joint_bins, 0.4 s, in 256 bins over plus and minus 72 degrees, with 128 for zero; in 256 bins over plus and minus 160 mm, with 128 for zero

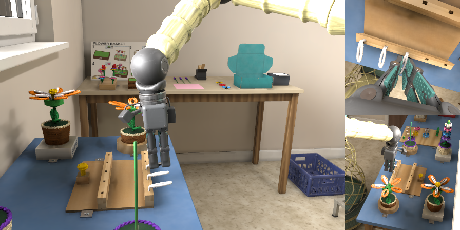R joints 109 38 54 116 100 64 55, 624 -125 60, -10 -1 -99, 25 -97 -2, 11. Torso joints 628. Camera 516 585 377, 10 -96 -27, -99 -11 2

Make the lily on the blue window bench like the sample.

130 129 129 129 130 130 127 0 128
